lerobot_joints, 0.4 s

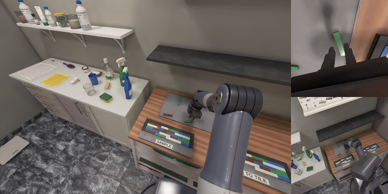R joints -8 52 72 0 56 -107, 587 72 870, 0 0 -100, -91 -42 0, 25. Torso joints 504. Base. Camera 17 187 1535, 67 29 -69, 40 -92 0
{"j1.pos": -7.8, "j2.pos": 52.1, "j3.pos": 72.0, "j4.pos": -0.1, "j5.pos": 55.7, "j6.pos": -107.2, "grip.pos": 23, "t1.pos": 504.5, "forward.pos": 0.0, "left.pos": 0.0, "turn_left.pos": 0.0}

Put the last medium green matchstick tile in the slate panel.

{"j1.pos": -7.7, "j2.pos": 53.2, "j3.pos": 72.2, "j4.pos": 0.2, "j5.pos": 54.5, "j6.pos": -107.5, "grip.pos": 23, "t1.pos": 504.4, "forward.pos": 0.0, "left.pos": -0.1, "turn_left.pos": 0.0}
